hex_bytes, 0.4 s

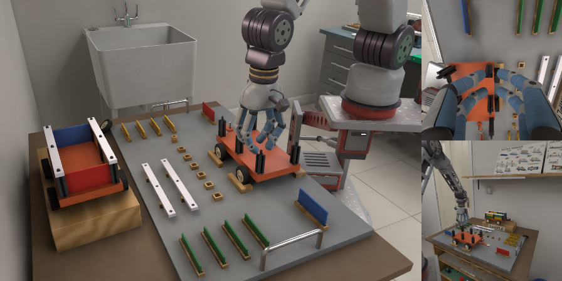R 110 396 708, 0 100 0, -91 0 -42, 18, tips 18 -17 146, 18 17 147, -18 16 147, -18 -15 147. Base. Camera 546, 0 48 87, 100 -1 0

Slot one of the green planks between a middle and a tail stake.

C01A5494C800800800E1B8008077FF8007FC7FE8008007FF80080A7FF800800800
